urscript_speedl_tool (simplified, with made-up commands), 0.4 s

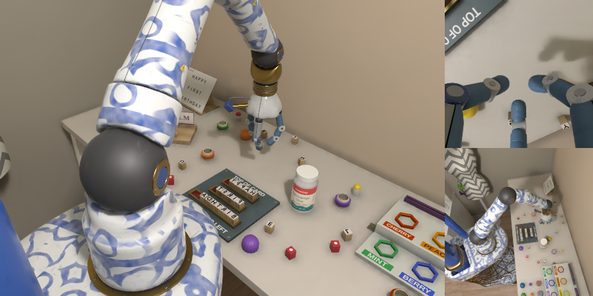R 108 547 836, 2 100 3, 38 -3 92, 26, tips 0 -21 146, 18 11 146, -18 10 147. Base. Camera 1361, 0 56 83, 100 0 0

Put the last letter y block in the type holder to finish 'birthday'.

speedl(in_tool([-0.091, 0.239, 0.034, -0.07, -0.01, 0.17]), a=5)
rq_move(208)
set_thumb([0.000, 0.000, 0.000])
set_index([0.000, 0.000, 0.000])
set_middle([0.000, 0.000, 0.000])
set_base([0.000, 0.000, 0.000])
